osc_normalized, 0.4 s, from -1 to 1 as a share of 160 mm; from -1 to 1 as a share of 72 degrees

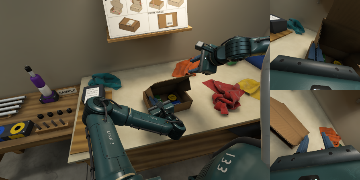R 536 -136 237, 68 17 -71, 71 -40 58, 45. L 499 73 105, 98 15 -15, 17 -98 8, 2. Base. Camera 83 212 600, 71 -9 -70, -20 -98 -7

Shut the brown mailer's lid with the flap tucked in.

[-0.085, 0.458, 0.122, -0.264, 0.123, 0.192, 0.19, 0.000, 0.000, 0.000, 0.000, 0.000, 0.000, 1.00, 0.000, 0.000, 0.000]
